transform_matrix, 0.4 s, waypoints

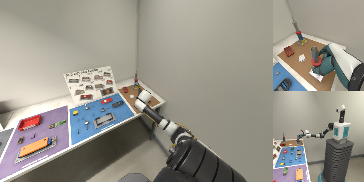R 510 -537 111, 64 2 -77, 5 -100 1, 32, tips 15 15 124, 15 79 126, 7 43 74, -10 40 66, -21 39 59. Base. Head -43 35. Camera 74 -66 638, 57 -56 -59, -69 -73 2
matrix: 0.766 0.047 0.641 0.510 0.043 -0.999 0.022 -0.537 0.642 0.011 -0.767 0.111; gripper: 0.032; thumb: 0.015 0.015 0.124; index: 0.015 0.079 0.126; middle: 0.007 0.043 0.074; ring: -0.010 0.040 0.066; little: -0.021 0.039 0.059
base: 0.000 0.000 0.000
head: -0.758 0.605

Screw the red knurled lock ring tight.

matrix: 0.630 0.567 0.531 0.510 0.436 -0.824 0.362 -0.538 0.642 0.003 -0.766 0.112; index: 0.015 0.080 0.126; ring: -0.010 0.041 0.066
